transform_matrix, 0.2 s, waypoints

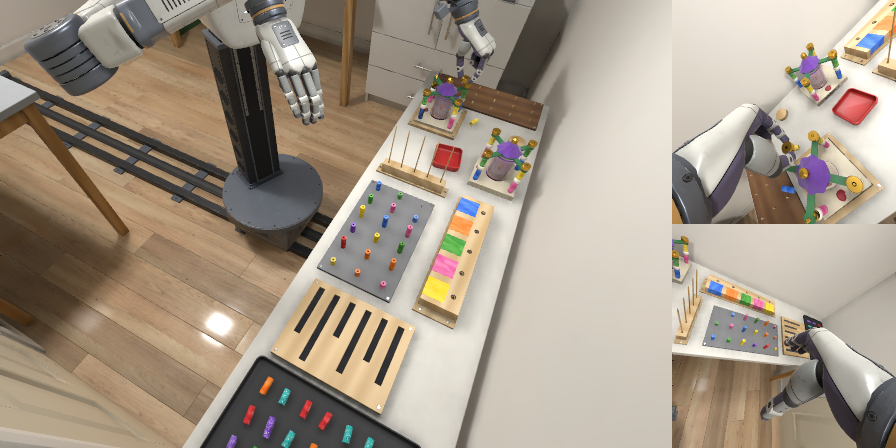R 503 -149 1089, 0 0 -100, 100 0 0, 96, tips 15 -12 123, 21 106 124, 4 106 125, -13 107 122, -28 104 102. L 529 373 963, -1 0 -100, -97 -24 1, 7, tips 15 -31 124, 16 -61 126, 7 -45 63, -10 -43 56, -22 -42 50. Base. Camera 1014 -471 1517, -44 38 -81, 61 79 4
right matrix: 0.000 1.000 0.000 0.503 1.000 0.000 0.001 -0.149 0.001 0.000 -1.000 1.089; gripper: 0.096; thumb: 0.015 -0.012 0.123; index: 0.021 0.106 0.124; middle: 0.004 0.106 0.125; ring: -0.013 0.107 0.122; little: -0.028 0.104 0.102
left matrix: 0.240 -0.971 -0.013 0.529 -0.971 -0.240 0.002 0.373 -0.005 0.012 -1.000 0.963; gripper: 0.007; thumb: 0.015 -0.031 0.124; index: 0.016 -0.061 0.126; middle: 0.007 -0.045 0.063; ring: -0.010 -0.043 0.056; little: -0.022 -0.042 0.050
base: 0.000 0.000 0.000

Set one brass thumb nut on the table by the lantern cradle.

right matrix: 0.000 1.000 0.000 0.504 1.000 0.000 0.000 -0.149 0.000 0.000 -1.000 1.088
left matrix: -0.398 -0.917 -0.007 0.570 -0.917 0.398 0.000 0.369 0.003 0.007 -1.000 0.930; gripper: 0.000; thumb: 0.016 -0.046 0.119; index: 0.017 -0.046 0.119; ring: -0.010 -0.044 0.055; little: -0.021 -0.041 0.051
